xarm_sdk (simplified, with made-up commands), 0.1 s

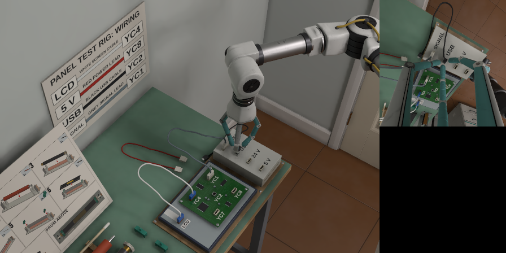R 514 -209 94, 1 2 -100, -98 20 -1, 16, tips 0 -13 200, 21 12 200, -5 3 200. Base. Camera 172 761 1437, 29 -56 -78, -89 -46 0
arm.set_servo_cartesian([513.7, -209.4, 93.8, -179.6, 1.5, -101.8])
arm.set_gripper_position(79)
arm.move_thumb(0.0, -13.1, 200.0)
arm.move_index(20.7, 12.3, 200.0)
arm.move_middle(-5.4, 3.4, 199.6)
base.move(0.0, 0.0, 0.0)

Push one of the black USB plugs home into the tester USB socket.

arm.set_servo_cartesian([512.5, -209.4, 97.5, -179.6, 1.5, -101.8])
arm.set_gripper_position(78)
arm.move_thumb(0.0, -12.9, 199.9)
arm.move_index(20.8, 12.2, 199.9)
arm.move_middle(-5.2, 3.4, 199.6)
